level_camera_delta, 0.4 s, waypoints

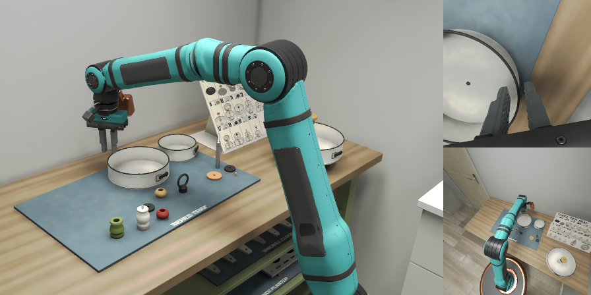R -312 659 1334, 0 100 0, -99 0 17, 20. Camera 1497, 2 43 90, 100 -4 0

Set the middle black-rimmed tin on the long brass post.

R501546500
